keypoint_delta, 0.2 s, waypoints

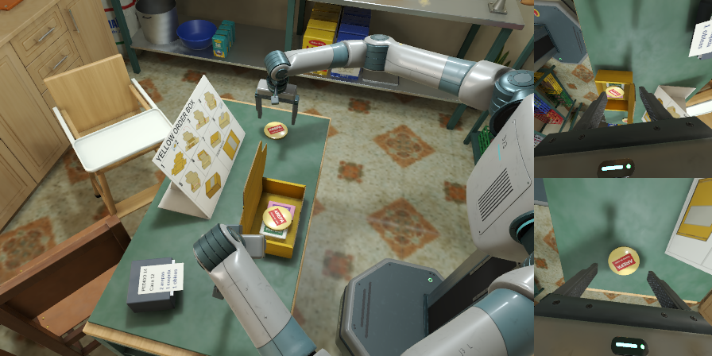R 57 909 995, 4 98 17, -97 0 24, 116. L -34 802 415, 15 86 48, -99 13 7, 75. Base. Camera 1004, 2 79 61, 100 -2 0

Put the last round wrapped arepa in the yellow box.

R500500500500500501500501501 L472495493504471539492495510 B500500500
